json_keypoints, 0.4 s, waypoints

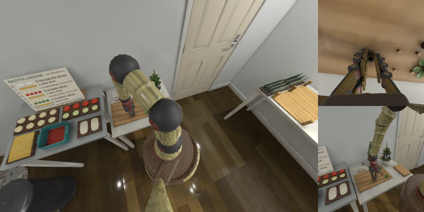R 472 -116 35, 0 0 -100, -47 -88 0, 15. Base. Camera 13 133 959, 27 -43 -86, -84 -54 0
{"arm": {"points": [471.8, -116.2, 155.4, 479.8, -101.1, 35.4, 463.5, -131.7, 35.5]}, "base": [0.0, 0.0, 0.000]}

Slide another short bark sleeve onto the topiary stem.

{"arm": {"points": [469.0, -195.7, 272.8, 476.6, -182.5, 152.8, 461.7, -209.7, 152.8]}, "base": [-0.1, -0.1, 0.000]}
